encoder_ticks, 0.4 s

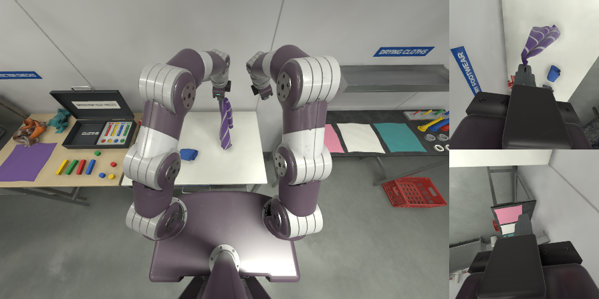R joints -10 37 -7 92 -34 48 -73, 583 -195 1270, 33 -37 -87, 93 28 23, 0. L joints -21 35 4 76 -9 47 -70, 585 20 1264, 34 0 -94, -94 11 -33, 2. Torso joints 903. Base. Head 0 60. Camera 11 -1 1762, 50 0 -87, 0 -100 0
1938,2465,1965,3089,1657,2591,1219,0,1813,2447,2089,2916,1940,2581,1250,2,903,0,0,2048,2048,2731

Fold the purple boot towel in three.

1938,2465,1965,3089,1657,2591,1219,0,1815,2439,2091,2925,1936,2575,1067,3,903,0,0,2048,2048,2731
